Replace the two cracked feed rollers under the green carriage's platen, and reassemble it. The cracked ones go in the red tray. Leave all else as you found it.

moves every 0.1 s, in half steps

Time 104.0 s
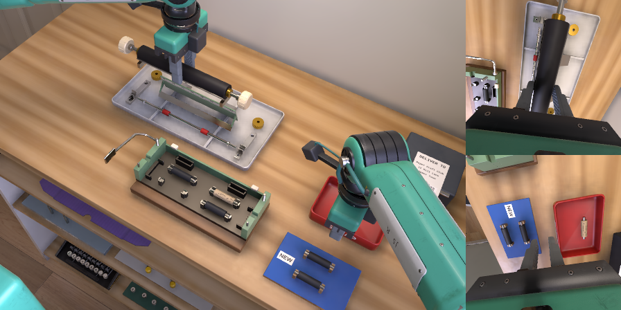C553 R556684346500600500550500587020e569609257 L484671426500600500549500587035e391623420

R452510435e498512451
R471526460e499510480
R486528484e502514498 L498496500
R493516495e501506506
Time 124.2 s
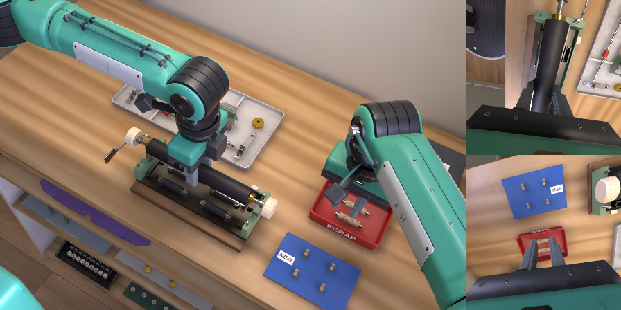C553 R559674353499600500414499551022e569610261 L495679370500600500549500587035e411625411

L499536494
L496514497
hold
R498498498
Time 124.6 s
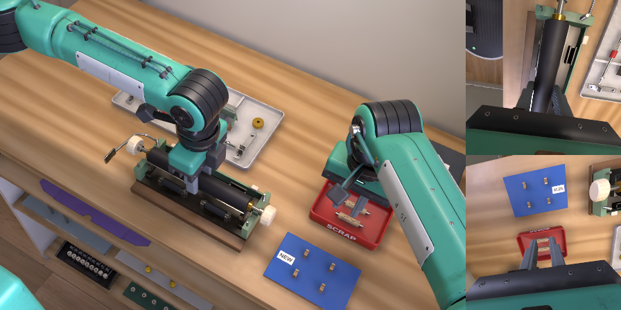C553 R559674353500600500414500550022e569610261 L495683369500600500549500587035e412628411

hold
L498496500
hold
R494496499 L496496499
hold
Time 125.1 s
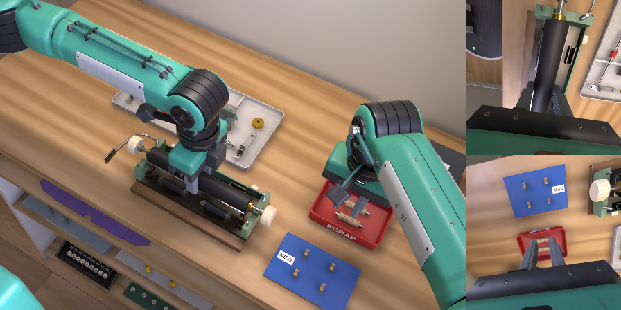C553 R559674353500600500414500551022e569610261 L495683370500600500549500587035e412628411

hold
hold
L496506501502500502500
L494514503503500506500
L496516501
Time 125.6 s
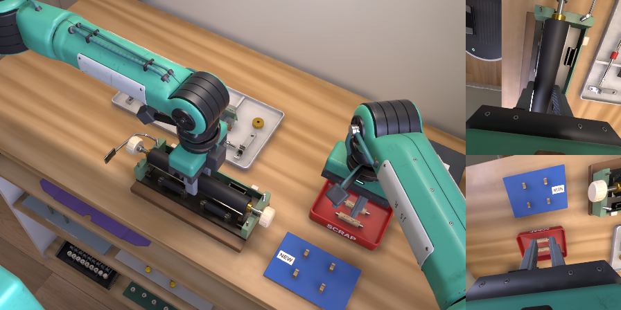C553 R559674353500600500414500551022e569610261 L495684370499600501549500587035e412629411

L498512500
L498504498
L498498498
L500498498500500498500
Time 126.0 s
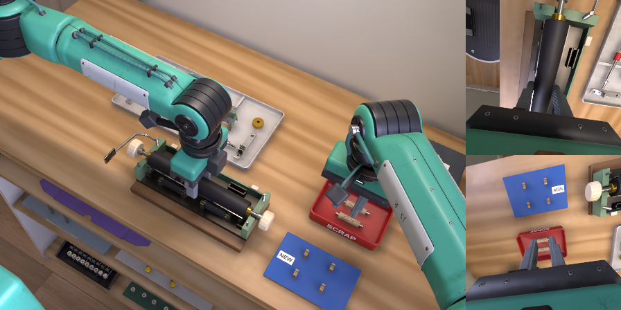C553 R559674353500600500414500551022e569610261 L495687370497600501549501587035e413630411

L500500498499500496500
L498500500499500496500
L496500499499500496500
L496502499
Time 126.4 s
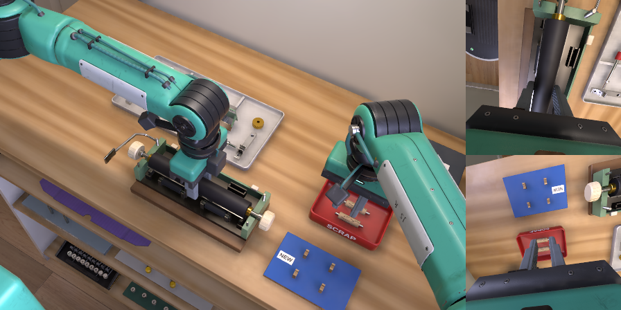C553 R559674353500600500414500551022e569610261 L495688370500600500549500587035e412631411

L496506499
L496506499
L496506499
hold
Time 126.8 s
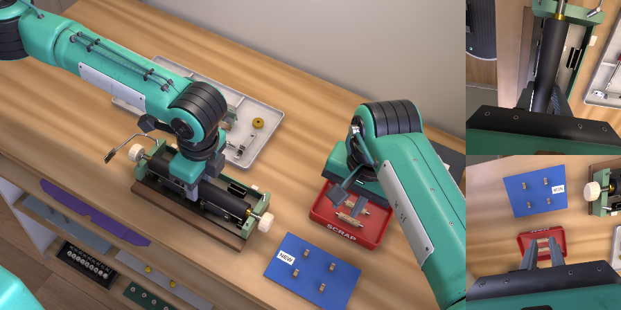C553 R559674353500600500414500551022e569610261 L495690370500600500549500587035e411633411

hold
L498502498500500500511
hold
hold
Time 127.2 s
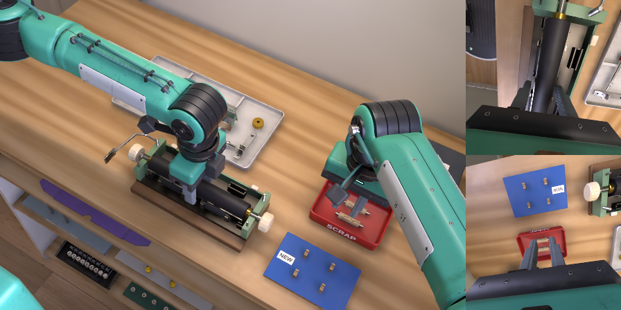C553 R559674353500600500414500551022e569610261 L495690370500600500549500587046e412633411

hold
L496494499
L496470499
L496444503500498500500
L489430521500488500500e489458509
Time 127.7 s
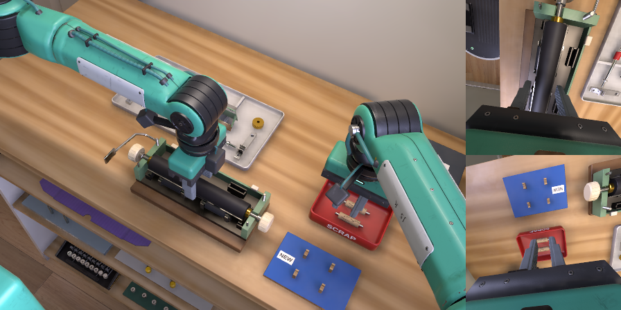C553 R559674353500600500414500551022e569610261 L495685370500600500549500587046e411630411

R496498501 L478430541500476500476
R483500520 L463454568500460500500
R468500542 L454486587500446500500
R453504562 L451504596500440500500
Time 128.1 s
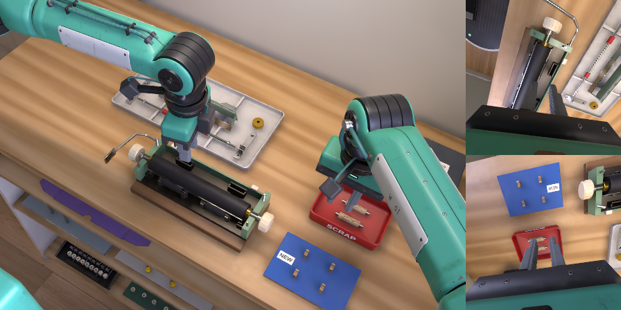C553 R556674357500600500414500550022e569609266 L489675383500600500523500597022e401625416

R444506575e488484591 L451504596500440500500
R441504581 L451504594500442500500
R441502581 L451504596500442500500
R439506581 L451504596500440500500
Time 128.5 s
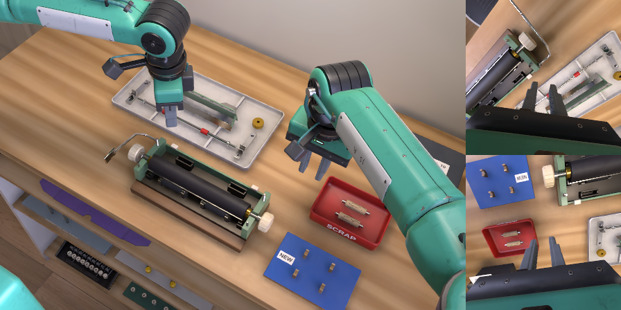C553 R545676374500600500414500551022e566607284 L479677404500600500480500598022e387626421

R439506583500498500500 L451504596500440500500e444500513
R440506583 L449504594500442500500e450496509
R441504581 L451502594502442500500
R439506581 L451504594502440500500
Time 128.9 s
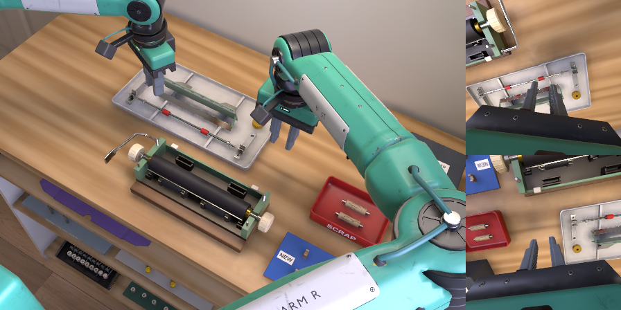C553 R532677392500600499413500550022e559607304 L469678424500600500440500580022e375626424

R441512579 L453510593500442500500
R451534568e455518577 L459532581500450500500
R461554553 L467554566500460500500
R478560529 L479562536502476500500
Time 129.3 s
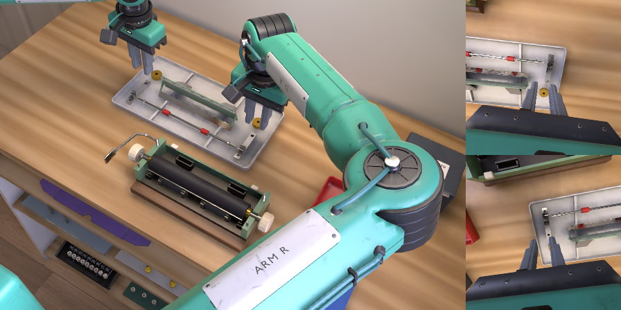C553 R522684407500600499413500550022e550610320 L460684442500600499415501553022e368629424

R491552509 L492554511
R500528498 L498530498
L501508496
hold
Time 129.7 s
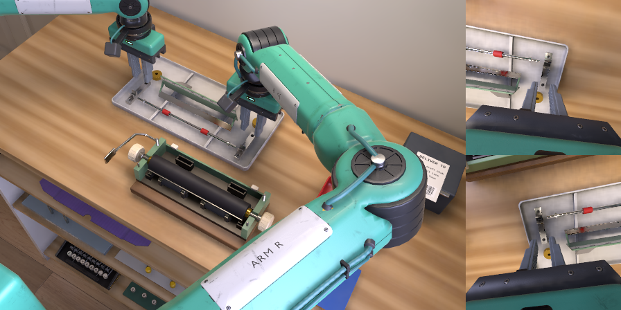C553 R521692409500600500413500550022e549614322 L459692444500600500413500549022e367633424

hold
hold
hold
R501498496
L503496496
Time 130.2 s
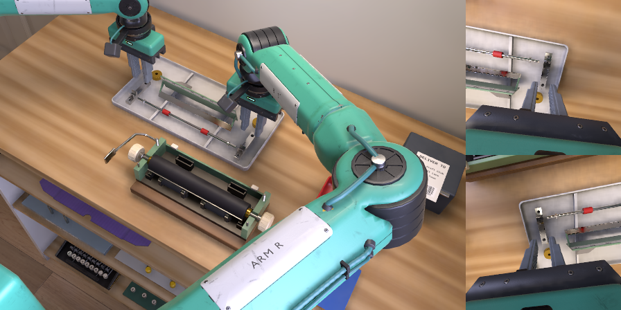C553 R521692408500600500413500550022e549614322 L459692444500600500413500549022e367633424

R501498496
hold
R500498498
hold
R498506498 L498506500
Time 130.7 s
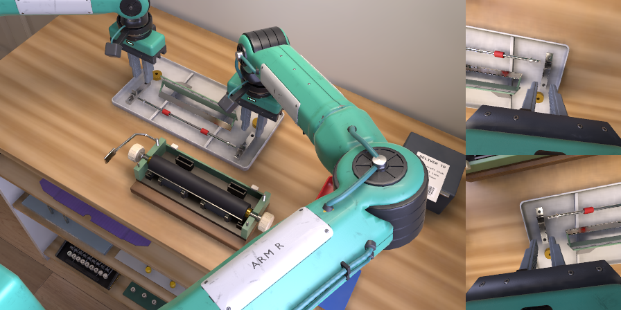C553 R521692408500600500413500550022e549614322 L459692444501600500413500549022e368633424

R498522498 L498522500e504510499
R498534500 L496534499e504514499
R498538500 L498536500e510514499
R498528498 L498526498
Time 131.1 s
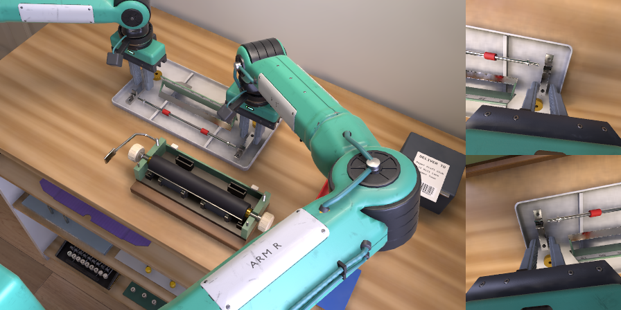C553 R521699408500600500413500550022e549618323 L459699444500600500413500549022e368635424

L498510498500498500500
L498500498
hold
R500498498500500500478 L500498498500500500478
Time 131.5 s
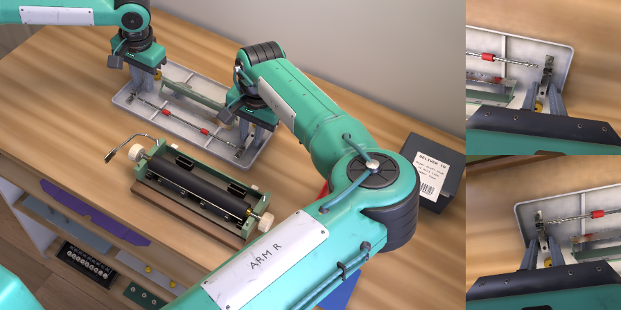C553 R521699408500600500413500550022e549619323 L459700444500600500413500548020e368636424

hold
hold
hold
R498484500 L498484498
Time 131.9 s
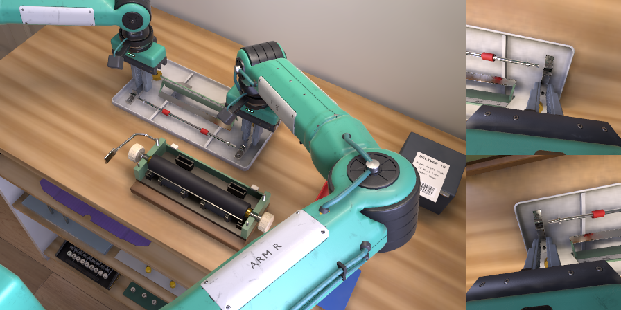C553 R521699408500600500413500550012e549619323 L459700444500600500413500549012e368636424

R498456500 L498458498
R498426498 L498430498
R501406494e499454494 L498410498
R501406478 L502406484
